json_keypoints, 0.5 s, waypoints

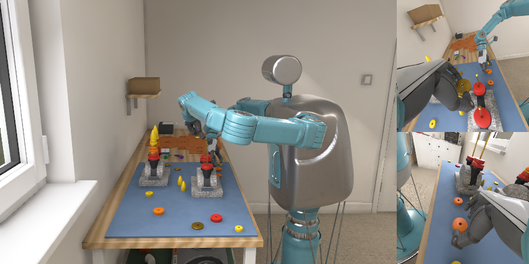R 368 -230 43, -37 21 -91, 49 87 0, 37, tips 15 11 113, 15 83 114, 6 44 74. L 474 8 244, -39 -17 -91, -42 91 1, 22, tips 17 -21 106, 17 -73 108, 6 -44 66. Base. Camera 514 1286 573, -3 -97 -23, -100 2 1
{"right": {"points": [412.5, -254.8, 151.9, 353.9, -255.1, 43.3, 381.9, -204.9, 43.3], "thumb": [14.9, 10.6, 112.8], "index": [15.3, 82.6, 114.3], "middle": [6.1, 43.6, 74.0]}, "left": {"points": [520.4, 28.7, 352.4, 465.0, 27.1, 243.9, 482.8, -11.4, 243.7], "thumb": [17.0, -20.9, 106.3], "index": [16.6, -72.8, 107.5], "middle": [6.2, -43.9, 65.7]}, "base": [0.0, 0.0, 0.000]}

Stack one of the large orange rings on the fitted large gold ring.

{"right": {"points": [412.5, -254.9, 151.9, 354.0, -255.2, 43.2, 382.0, -205.0, 43.3], "thumb": [14.8, 10.5, 112.8], "index": [15.1, 83.2, 113.9], "middle": [6.1, 43.6, 74.1]}, "left": {"points": [488.0, -28.8, 340.7, 433.0, -28.4, 232.2, 447.7, -65.9, 232.0], "thumb": [16.8, -22.5, 105.6], "index": [16.9, -69.2, 106.7], "middle": [6.2, -43.8, 65.7]}}
